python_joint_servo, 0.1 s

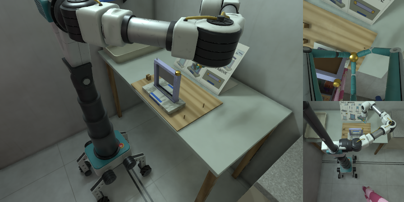R joints 89 66 -92 99 -92 87 -45, 491 -322 1038, 1 0 -100, -20 -98 0, 20, tips 0 -16 167, 15 9 168, -14 8 167. Torso joints 466. Base. Camera -144 -768 1530, 43 58 -69, 79 -61 -2
arm.servo_j([1.550, 1.146, -1.599, 1.733, -1.601, 1.518, -0.781])
arm.gripper.move(0.020)
arm.move_thumb(0.000, -0.016, 0.167)
arm.move_index(0.015, 0.009, 0.168)
arm.move_middle(-0.014, 0.008, 0.167)
torso.move(0.466)
base.move(0.000, 0.000, 0.000)

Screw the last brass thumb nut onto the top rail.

arm.servo_j([1.588, 1.108, -1.567, 1.862, -1.563, 1.586, -1.086])
arm.gripper.move(0.005)
arm.move_thumb(0.000, -0.011, 0.164)
arm.move_index(0.007, 0.004, 0.164)
arm.move_middle(-0.007, 0.005, 0.163)
